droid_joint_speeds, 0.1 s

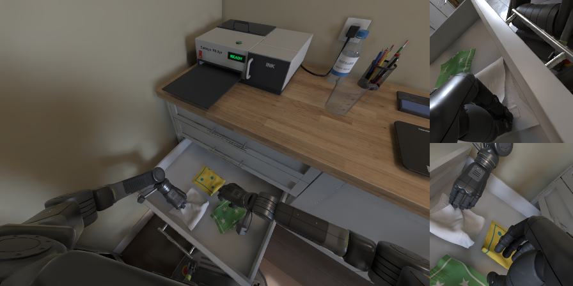R joints 39 29 -82 98 29 -32 14, 353 44 623, 7 16 -98, 43 88 18, 29, tips 15 25 124, 21 69 125, 4 69 125, -13 69 122, -28 71 109. L joints 28 42 -60 61 99 -61 -118, 316 281 491, 0 0 -100, 35 94 0, 0, tips 13 -39 125, 22 -47 125, 4 -48 125, -13 -47 122, -27 -49 109. Torso joints 241. Base. Head 14 46. Camera 113 21 1323, 61 17 -78, 24 -97 -2

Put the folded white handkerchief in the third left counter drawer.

[0.00, 0.00, 0.00, 0.00, 0.00, 0.00, 0.00, 0.70, 0.000, 0.000, 0.000, 0.000, 0.000, 0.000, 0.000, 0.000, 0.000, 0.000, 0.000, 0.000, 0.000, 0.000, 0.000, 0.00, 0.05, 0.01, 0.07, 0.00, -0.01, 0.03, 1.00, 0.000, 0.000, 0.000, 0.000, 0.000, 0.000, 0.000, 0.000, 0.000, 0.000, 0.000, 0.000, 0.000, 0.000, 0.000, 0.000, 0.000, 0.000, 0.00, 0.00, 0.00]
